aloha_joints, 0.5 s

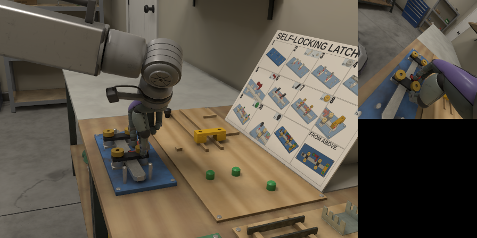R joints -50 77 203 35 -87 -109, 378 547 46, 2 0 -100, -90 44 -1, 29, tips 15 25 122, 24 70 123, 6 69 123, -9 31 78, -18 32 70. Torso joints 705. Base. Camera 919 89 376, -64 68 -35, 72 69 3
[-0.869, 1.351, 0.203, 0.616, -1.524, -1.904, 0.32, 0.015, 0.025, 0.122, 0.024, 0.070, 0.123, 0.006, 0.069, 0.123, -0.009, 0.031, 0.078, -0.018, 0.032, 0.070, 0.705, 0.000, 0.000, 0.000]

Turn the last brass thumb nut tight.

[-0.974, 1.370, 0.277, 0.288, -1.949, -2.668, 0.30, 0.015, 0.025, 0.122, 0.024, 0.069, 0.123, 0.006, 0.067, 0.123, -0.009, 0.031, 0.077, -0.018, 0.032, 0.071, 0.705, 0.000, 0.000, 0.000]
